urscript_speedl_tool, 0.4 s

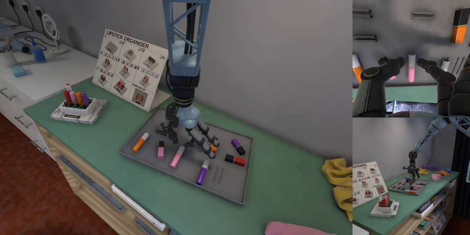R 60 524 480, 6 100 -3, 91 -7 -42, 27, tips 0 -26 176, 30 124 158, 0 24 178, -30 125 157. Camera 581, 5 65 76, 100 -8 0

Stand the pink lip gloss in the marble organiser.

speedl(in_tool([0.000, 0.015, 0.012, 0.04, -0.02, -0.02]), a=5)
rq_move(210)
set_thumb([0.000, 0.000, 0.000])
set_index([0.000, 0.000, 0.000])
set_middle([0.000, 0.000, 0.000])
set_ring([0.000, 0.000, 0.000])
